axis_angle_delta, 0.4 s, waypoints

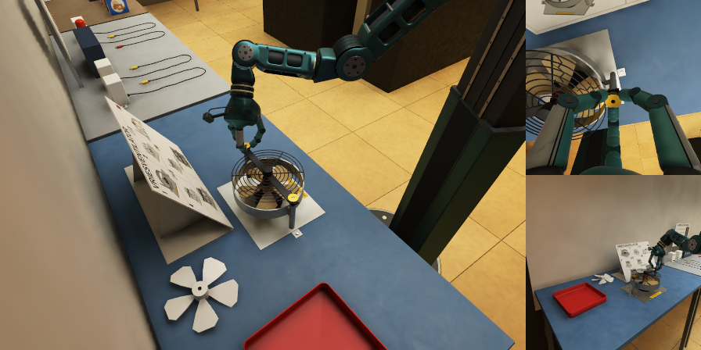R 582 36 136, 0 -1 -100, -25 -97 1, 20, tips 0 -18 152, 16 9 152, -16 9 152. Base. Camera 546 717 717, -1 -69 -72, -100 5 -4

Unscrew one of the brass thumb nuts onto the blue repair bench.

position: 0.1 0.1 0.1; rotation: 0.01 0.01 1.00 36.1; gripper: 0.5; thumb: 0.0 1.0 -0.5; index: -1.4 -0.8 -0.7; middle: 1.3 -0.7 -0.7
base: 0.0 0.0 0.0
